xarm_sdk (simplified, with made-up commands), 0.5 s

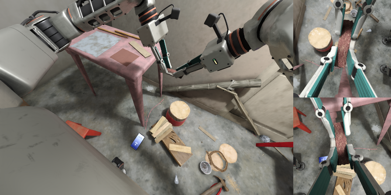R 678 86 747, 0 59 -81, 100 0 0, 22. L 680 149 741, -1 -51 -86, -100 3 -1, 23. Camera 342 37 1040, 45 28 -85, 53 -85 0
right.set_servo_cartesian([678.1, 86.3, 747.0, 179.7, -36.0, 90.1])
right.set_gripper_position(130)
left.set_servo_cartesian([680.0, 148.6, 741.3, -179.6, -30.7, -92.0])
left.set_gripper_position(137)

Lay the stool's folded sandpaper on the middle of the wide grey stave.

right.set_gripper_position(249)
left.set_servo_cartesian([680.2, 148.5, 741.2, -179.6, -30.6, -91.9])
left.set_gripper_position(123)
